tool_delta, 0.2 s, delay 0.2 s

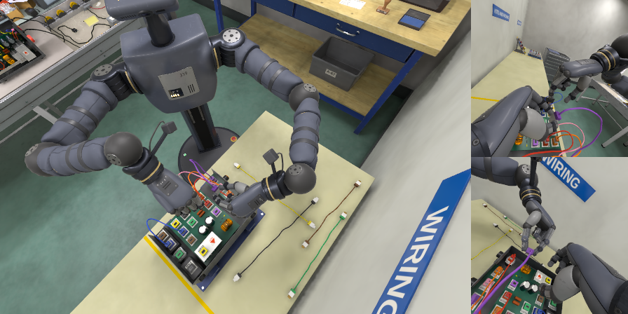R -161 567 150, 9 100 -3, 75 -9 -65, 23, tips 15 20 124, 15 74 125, 6 43 74, -9 40 66, -22 39 59. L -93 575 170, -75 52 41, 51 6 86, 5, tips 15 -32 124, 16 -58 126, 6 -45 62, -10 -43 56, -22 -42 51. Base. Camera 862, -7 90 43, 100 8 0

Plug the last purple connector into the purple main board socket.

R478519490494493501500t500500500i500499500m500500500r500500500l500500500 L493471516485520501495t501488497i501511496m500500500r500500500l500500500 B500500500
